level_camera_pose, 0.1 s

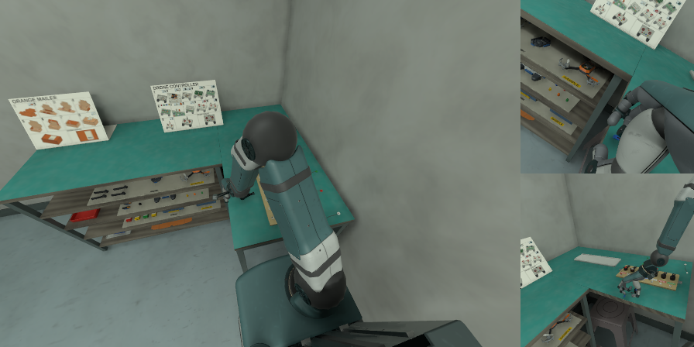R -174 709 475, -27 96 -5, -27 -2 96, 18, tips 17 24 107, 17 69 108, 6 44 74. Base. Head -14 49. Camera 746, 0 75 66, 100 0 0
R456677369473596495473498596018t500500500i500500500m500500500 B500500500 E500500

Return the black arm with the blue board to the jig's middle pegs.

R458671369474596495473498596018
